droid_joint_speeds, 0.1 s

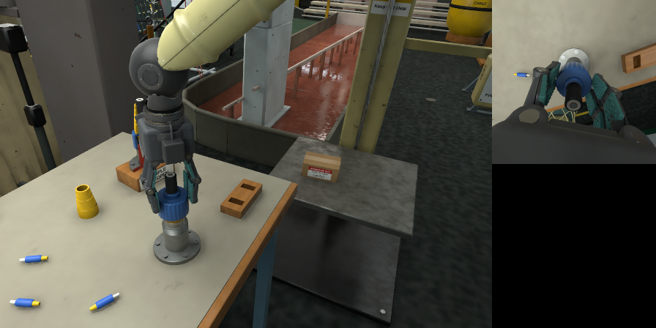R joints 125 28 29 98 -56 -49 -123, 784 -232 137, 0 0 -100, -30 -95 0, 57. Torso joints 675. Camera 346 19 513, 60 -60 -53, -69 -72 4

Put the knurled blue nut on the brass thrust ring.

[-0.13, -0.01, -0.01, -0.02, -0.09, 0.10, 0.05, 0.57, 0.019]
